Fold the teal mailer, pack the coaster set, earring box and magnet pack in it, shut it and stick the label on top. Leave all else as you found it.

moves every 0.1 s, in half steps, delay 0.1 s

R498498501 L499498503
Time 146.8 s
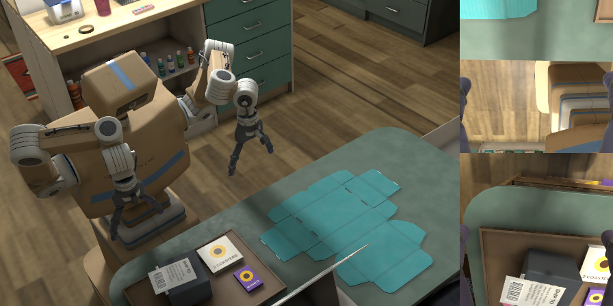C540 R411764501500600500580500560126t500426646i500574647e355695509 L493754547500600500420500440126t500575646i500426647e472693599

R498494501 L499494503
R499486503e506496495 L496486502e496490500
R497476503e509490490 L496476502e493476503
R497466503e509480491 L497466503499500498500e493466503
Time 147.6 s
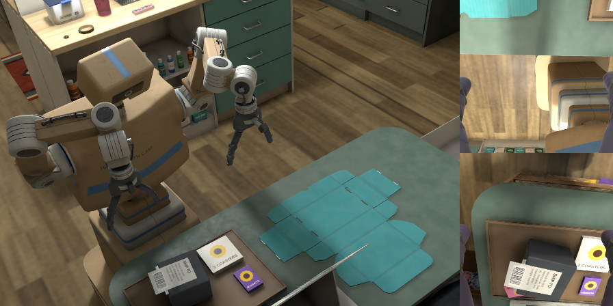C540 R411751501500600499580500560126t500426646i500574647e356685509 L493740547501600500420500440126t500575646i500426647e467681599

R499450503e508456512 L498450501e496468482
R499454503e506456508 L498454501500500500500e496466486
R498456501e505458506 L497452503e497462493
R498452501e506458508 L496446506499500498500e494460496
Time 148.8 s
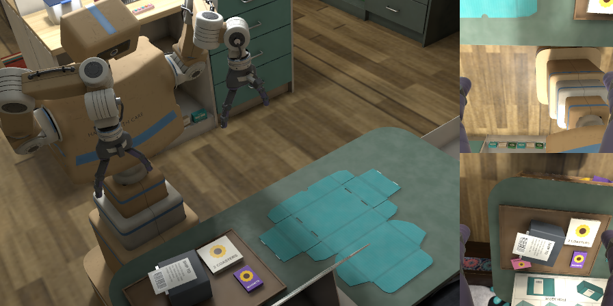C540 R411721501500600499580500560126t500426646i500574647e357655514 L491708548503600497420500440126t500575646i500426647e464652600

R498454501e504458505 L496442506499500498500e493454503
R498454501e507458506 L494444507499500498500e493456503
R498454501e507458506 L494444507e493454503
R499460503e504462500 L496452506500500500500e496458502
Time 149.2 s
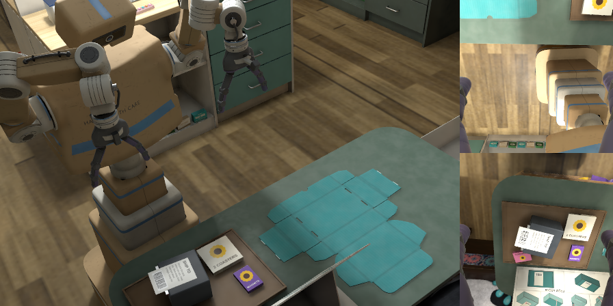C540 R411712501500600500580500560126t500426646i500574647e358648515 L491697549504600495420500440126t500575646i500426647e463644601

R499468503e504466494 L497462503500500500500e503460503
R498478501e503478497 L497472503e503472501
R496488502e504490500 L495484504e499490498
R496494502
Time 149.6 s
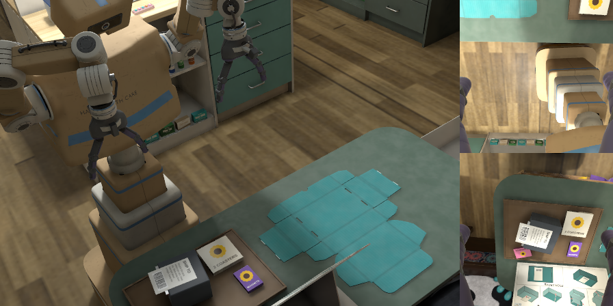C540 R411707501500600499580500560126t500426646i500574647e357640514 L491690550504600495420500440126t500575646i500426647e463635602

R497496503500500500500 L496496502499500498500
hold
hold
hold
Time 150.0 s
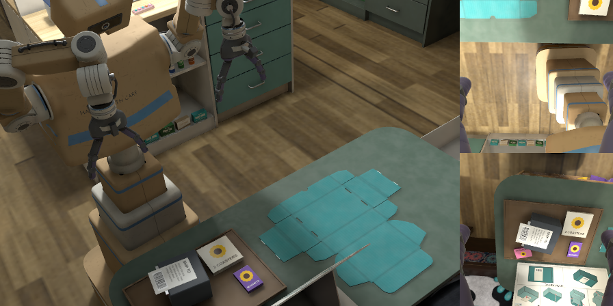C540 R411707501500600500580500560126t500426646i500574647e358640514 L490690550504600495420500440126t500575646i500426647e463635603

B500502500
B501508500
B502517499
B503526498
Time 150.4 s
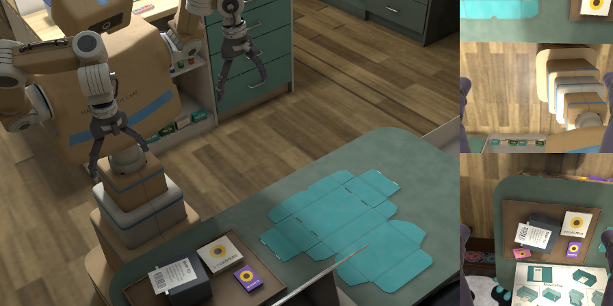C540 R413707502500600500580500560126t500426646i500574647e361640516 L493690551505600495420501441126t500575646i500426647e466635604

B503534498
B504540498
B505548497
B506554497
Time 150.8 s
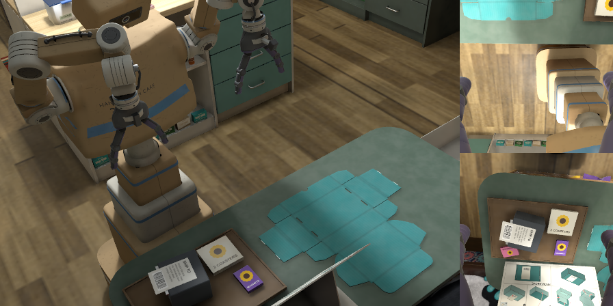C540 R428707511500600500581500559126t500426646i500574647e375640525 L508690559504600495419501441126t500575646i500426647e481635613

B507560497
L502500505 B507564497
B507567496
R496496502 B507571496
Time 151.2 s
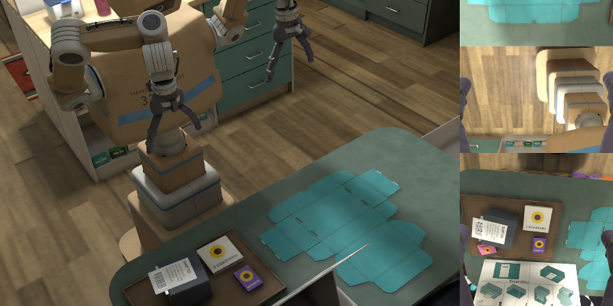C540 R451707525500600500581500558126t500426646i500574647e398640539 L531690572504600495419501442126t500575646i500426647e505635625

B507571496
B508570496
B508570496
B507567496
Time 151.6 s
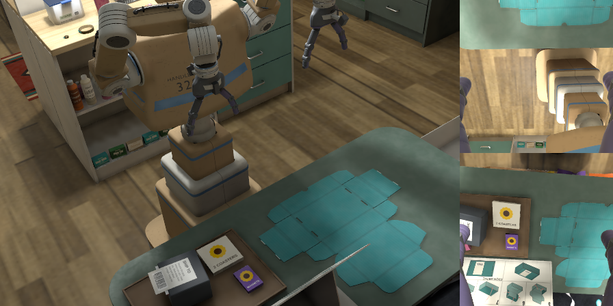C540 R477706539500600500582501557126t500426646i500574647e423640554 L557690586504600495418500443126t500575646i500426647e531635639

B507565496
B506560497
B505556497
B505550497
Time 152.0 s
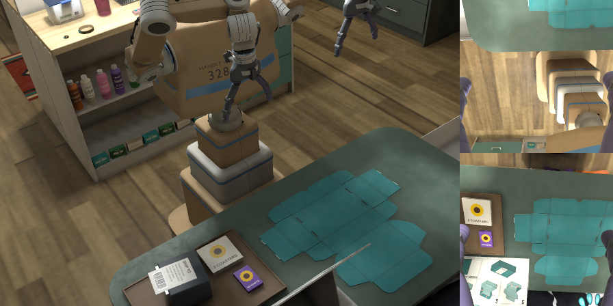C540 R499706552500600499583501556126t500426646i500574647e445640567 L580690597504600495417500444126t500575646i500426647e555635651

B505543498
B504534499
B503527498
B502519499
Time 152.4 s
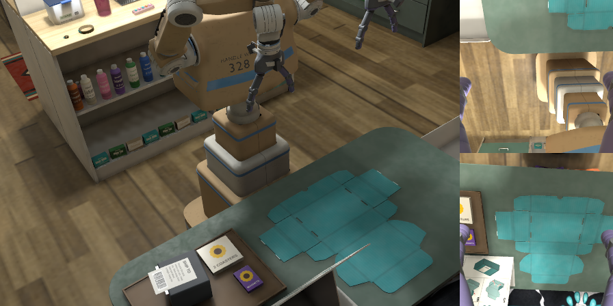C540 R511706559500600499583501556126t500426646i500574647e456640574 L593690604504600495417500444126t500575646i500426647e566635657

B501510499
hold
hold
hold
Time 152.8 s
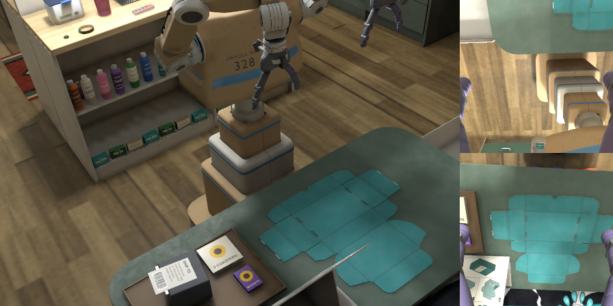C540 R514706560500600500583500556126t500426646i500574647e461640576 L595690605504600495417501444126t500575646i500426647e571635659

hold
hold
hold
hold
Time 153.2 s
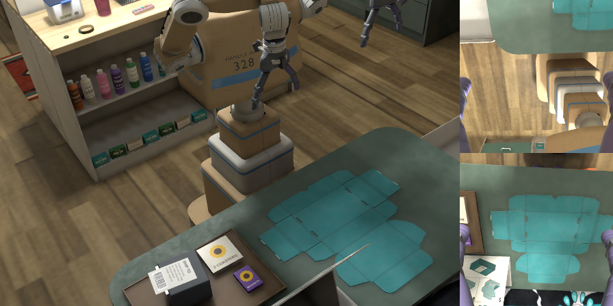C540 R514706560500600500583500556126t500426646i500574647e461640576 L596690605504600495417500444126t500575646i500426647e571635659

R502518484498500495500t500504500i500496500e491506484 L500524489491478509500t500496500i500504500
R506540469493502490500t500506502i500491503e479510472 L504550474481454515500t500494502i500509503e605522539
R510548463492502488500t500503500i500496500e476512471 L507558466475444518500t500497500i500504500e609532548
R508546464492502488500t500508499i500497499e479516468 L502556464473442519500t500492499i500503499e600544543
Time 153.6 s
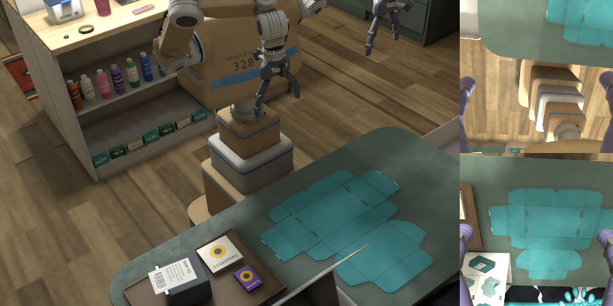C540 R515714554505600496583498555120t500430647i500567648e457641572 L596699600498599485435487425121t500570647i500432648e587638666

R505546463492502488500t500507500i500499500e484524463 L500556465472444521500t500493499e593554533
R505546463492502488500t500507502i500488503e486528463 L500556465472444521500t500493499i500508499
R505546463492502488500t500500499i500497499 L501556467473444519500t500498501i500509502
R505548463492502486500t500506499i500493499 L501556467473444519500t500489502i500521503
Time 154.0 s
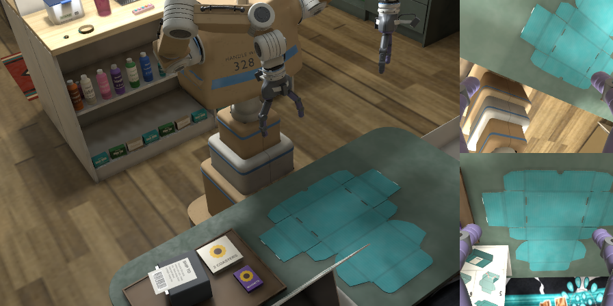C540 R517724546513599491584494554106t500438648i500560649e454647564 L597712591496593465474465410107t500562646i500439647e604650672

R507548462492502486500t500507499i500495498 L499556468474444520500t500494500i500504500
R507546462492502488500t500502500i500498500 L498558466474444520500t500493499i500505498
R505546463492502488500t500510501i500483501 L500560465474444520500t500496499i500497498
R505546463491502489500t500505499i500492499 L500560465474444520500t500494500i500506499
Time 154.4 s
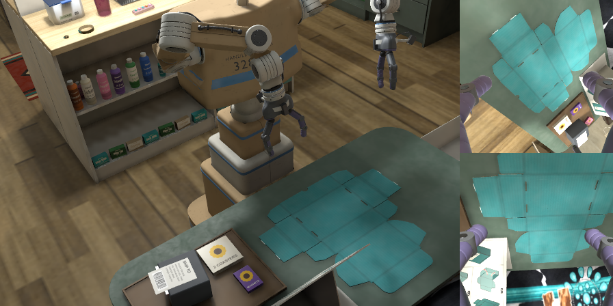C540 R519733538520597486584490554098t500443647i500557647e452652559 L598723584500586449512449415090t500554646i500447647e611659673

R507546462491502489500t500508499i500492499 L498558466476446520500t500494500i500504500
R507546462492502488500t500506499 L498558466477446521500t500494500i500509500
R505546463492502486500t500506500i500496500e495532478 L498558466479448522500t500498500i500507500e503538462
R505548463492502486500t500507500i500496500 L500560465483450525500t500491499i500519498
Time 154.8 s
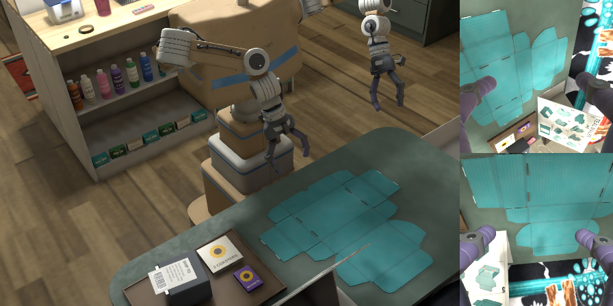C540 R522746528529594480584486553076t500454646i500546647e450661552 L598737575512576436556442441075t500546646i500455647e615670666

R506546464492502488500t500508500i500496500 L500558465486454528500t500495500i500505500
R507546462492502488500t500507500i500490500 L502560464486454533500t500493500i500505500
R507544462492502488500t500503500i500494499 L502556464489458534500t500496500i500502500
R508546464491502489500t500510498i500482497e493562475 L502556464489460535500t500490500i500505500
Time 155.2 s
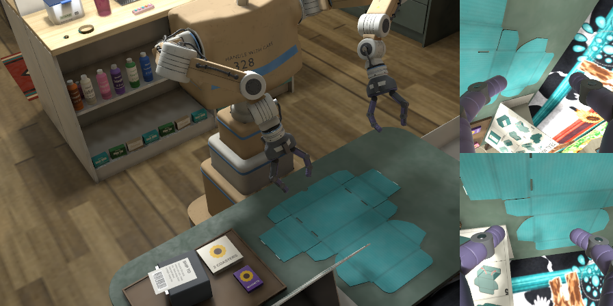C540 R524756520536590475583481553060t500462646i500538647e449669548 L599750567516574434584455470059t500539646i500464646e615680657

R508546464491502489500t500505500i500495500e489570474 L502556464489460535500t500495500i500505500
R507548462492502486500t500509501i500496501e488566479 L502558464490458537500t500495500i500505500
R508546464492502486500t500503501i500497501e496552486 L502556466490460537500t500495500i500505500
R508546464492502488500t500505500e498550490 L502556464490460537500t500490500i500510500
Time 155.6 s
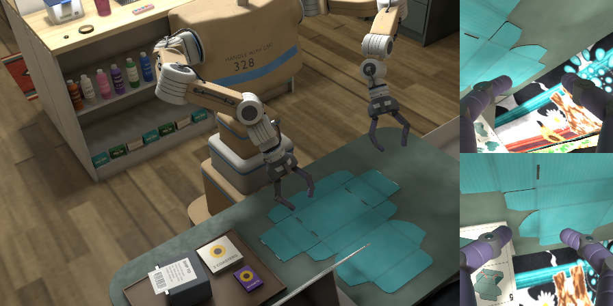C540 R526767511543585469582477553043t500470646i500531647e447682544 L600763558516574434598479501046t500531646i500469646e613692651

R508546464492502488500t500505500i500495500 L502556464489460535500t500493498i500510498
R508546464492502488500t500510500i500490500 L502556466489460535500t500496500i500503500
R508546464490502487500t500506499i500491498 L502558466490458537500t500495500i500504500
R508544464490502487500t500513496i500480494 L502554464489460535500t500491501i500509501
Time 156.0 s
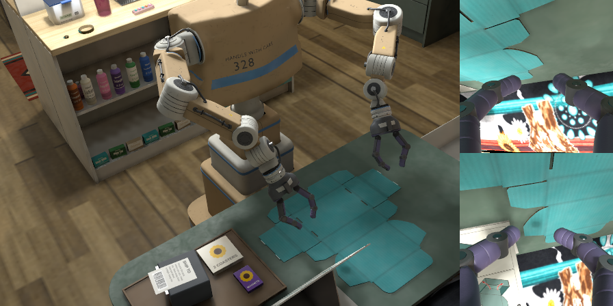C540 R528777502550579464581473553026t500479646i500521646e447693542 L601776550516574435595507532030t500523646i500477646e608704646

R508546464492502488500t500505500i500496500 L500554465489460535500t500496499i500507499
R510542467492500488500t500502501i500499502 L501550467490462533500t500488495i500520493
R504524481t500500502i500502503 L500532480494476520500t500498499i500502499
R500504496t500506498i500491497 Lt500490497i500512495
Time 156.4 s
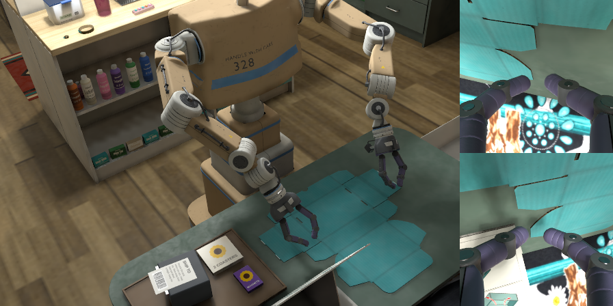C540 R530786495554574460579470553015t500484646i500515646e448701542 L601786543517574435580528553007t500513643i500490643e602713642

R502496504t500502500i500498500 L500496504498500501500t500502503i500495504
Rt500506498i500491497 L500496504t500498500i500505499
R501502502t500498501i500502501 L498502501t500504502i500494503
R494526496t500498501i500504501e506536504 L491528495498500501500t500503501i500495502
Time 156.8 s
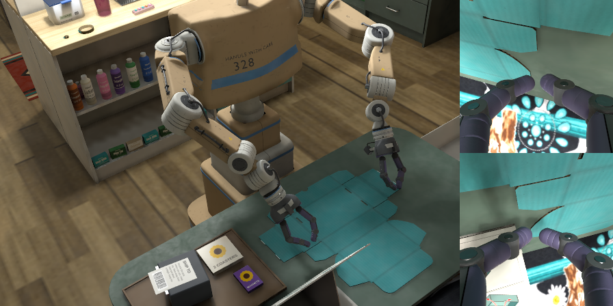C540 R530786495555573460579470553003t500489644i500509644e448703542 L601786543516573434579530553004t500512644i500492644e602715641

R487552495500502500500i500506502e501556508 L483552492497500503500
R488550497e509548509 L484548494t500501501
R495532504i500501501e512530508 L491532500
R502512514500498500500e511512504 L487514506498502505500
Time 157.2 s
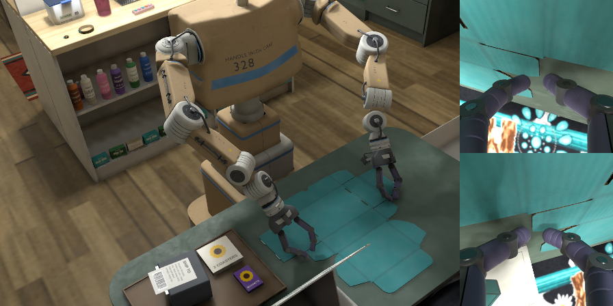C540 R529796494555573459580470553011t500487645i500514646e449712544 L599796541515573434579532553012t500515646i500486646e596721639

R503504527503498503500 L479502512500502509500
R499502538507498506500t500498501 L480500524505502506500e508492503
R494502544510496507500 L485500535511504504500t500502501
R489502553514496507500t500497502 L489500549516506502500t500503501
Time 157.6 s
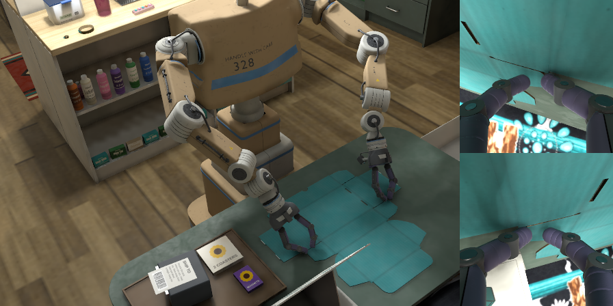C540 R529797499554575462579470553010t500487645i500514647e449710544 L595797544511575434578534552010t500512645i500486646e598721640

R486502563516494511500t500496502 L487500558519506503500
R486502567516494512500 L486500563518506505500t500504501
R485502570518494512500 L486500567517506510500
R484502573518494512500t500495502 L487500569518506512500t500505502
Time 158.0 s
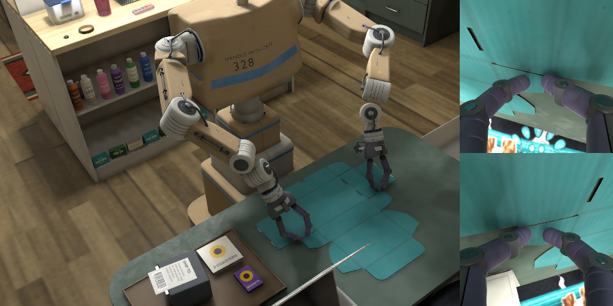C540 R526796511550582472580470553010t500487645i500514647e447707543 L592797556507582443580530553010t500513645i500486646e603718644

R484504573518492512500 L489500568518506512500
R484504568518494512500t500495502e509486500 L490500566517506510500
R485504564518494512500 L490502561516506511500t500505502
R487504558516494511500t500494502 L489502555513504510500t500506502
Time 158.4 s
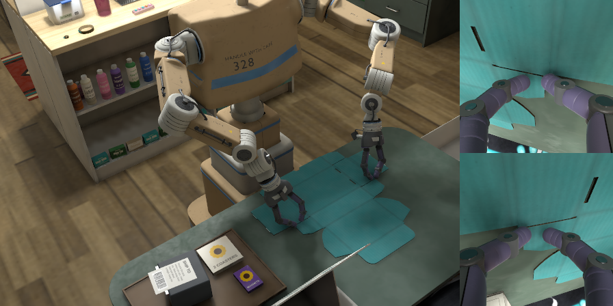C540 R523796526544589485579470553010t500487646i500514647e446703542 L590796571497589454579530553011t500513645i500486646e610715652

R489504549512496508500 L492502545512504508500
R491504530 L493502529
R495506513503498503500t500494502 Lt500506502
Lt500506502
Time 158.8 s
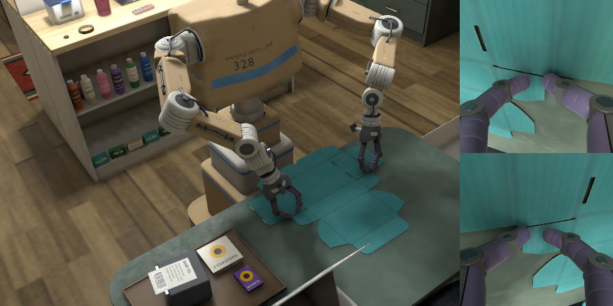C540 R522796532541591490579470553011t500486646i500514647e447702542 L588796576494590458579530553011t500514645i500486646e612715654

Lt500506503
R496502511503500501500 L501498506t500510502i500497500
R496488526506498499500 L502470505498498505500t500511502
R494474544510498498500t500494502 L506442499492494512500t500514502i500494500e521474522
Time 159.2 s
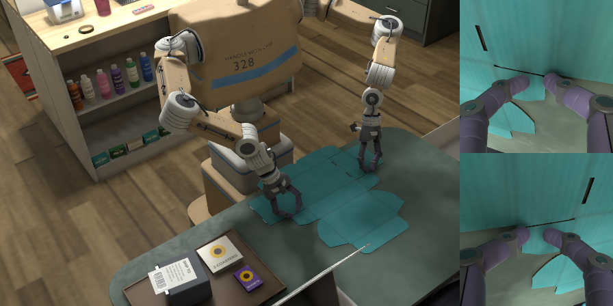C540 R522795534541591492579469553014t500483647i500514647e446701542 L589794577492590458578532553020t500521647i500484646e613714655

R494474564514496496500t500498501 L510442493485490520500t500508500i500492500
R492486580518494496500t500503499 L511462491480488524500t500501499
R492496585520494496500t500505499e491506500 L513476490477488528500t500504498i500489500
R492498585519494494500e491506500 L515478489477488528500t500502499i500493500
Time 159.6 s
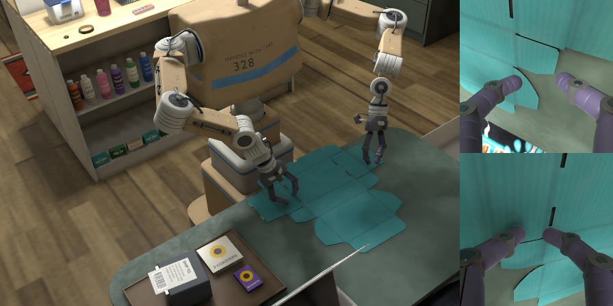C540 R520792550543590504576461551014t500483647i500514647e442701542 L591785574482582445567551554035t500527647i500476646e618713664

R493498587519494494500t500502499e489516500 L514476487475486528500t500511499i500487500
R491498587520494496500e492522501 L514478487477486528500t500504500i500494500
R492498585520494496500e492522501 L515484480478488525500t500512500i500487500
R493500587522494495500e496520502 L519494465481490522500t500505500i500494500
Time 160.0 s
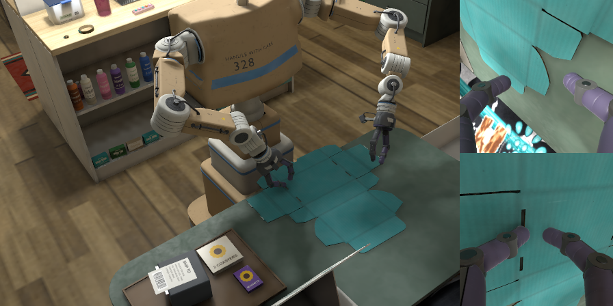C540 R519792569546587518573451548012t500485646i500514647e440704542 L594781570473567431550571550055t500536646i500465647e619718672

R493498587521494493500 L531514436489494514500t500507500i500492500
R493500582519494494500 L537530416494496505500
R493506549 L524522441t500503500
R497512517
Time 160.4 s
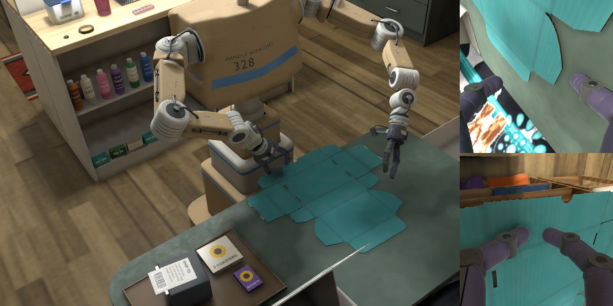C540 R518793584549582530569443544012t500485646i500514647e439709542 L601786556471561427543577547069t500543646i500458647e613722660

R498516505
R500518500 L499496503500500500500
R500518500
R500518500 L498498501
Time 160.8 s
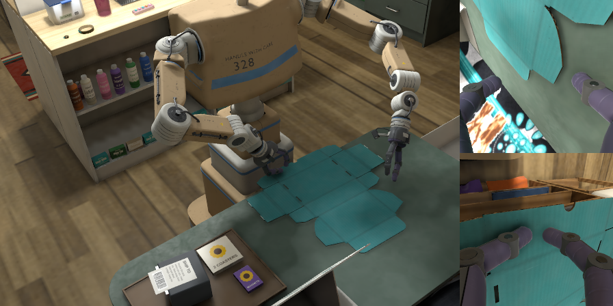C540 R518797585549582530569443544008t500489644i500514647e440712543 L601785556471561427543577547070t500543646i500457647e613722660

R500514500t500495502
Rt500495503
R498502501t500493503
hold
Rt500492504
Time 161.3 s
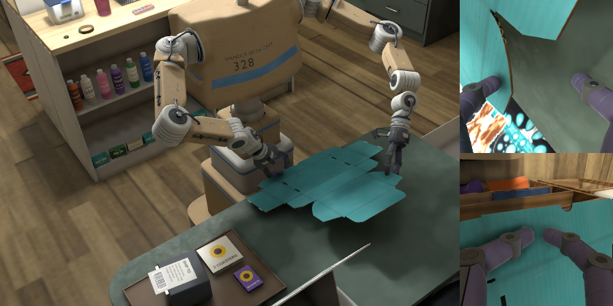C540 R518798585549582530569443544007t500490644i500514647e440713543 L601785556471561427543577547070t500544646i500457647e613722660

Rt500491504
Rt500490504 L499496503
Rt500490504
Rt500489504 L499496503
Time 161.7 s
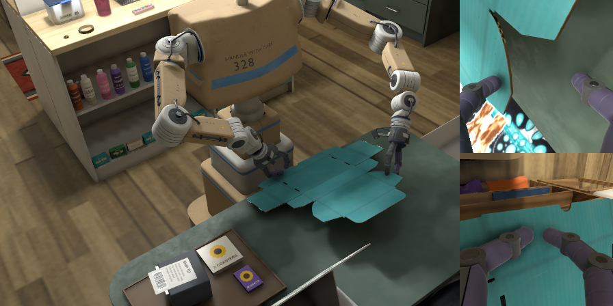C540 R518798585549582530569443544008t500489645i500514647e440713543 L601785556471561427543577547070t500544646i500457647e613722660

Rt500488503
Rt500488503
hold
Rt500488504 L495492504498506495500
R497504499501500502500t500488504 L488486508493518485500
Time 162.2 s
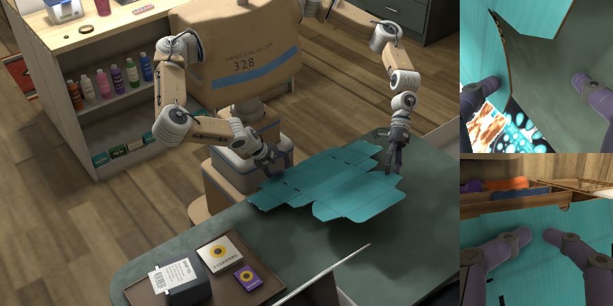C540 R518798585549582530569442544010t500487645i500514647e440713543 L601785556471561427544577547071t500544646i500457647e613722660

Rt500487504 L484480509491526480500
L483480510489530476500
R496504500 L482480508490530478500
Rt500488503 L482480504491528480500
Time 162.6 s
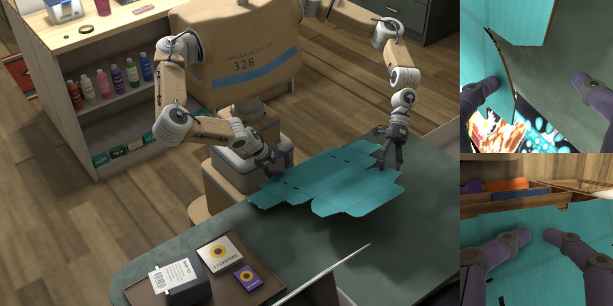C540 R518798585549582531569442544011t500486646i500514647e440713543 L598782557467561428560572534070t500544646i500457647e615720661

L474482490492524482500t500499500i500501500
L465490472494518487500
L456492450497510493500t500497500i500504500
L447496430498504496500t500493499i500510499
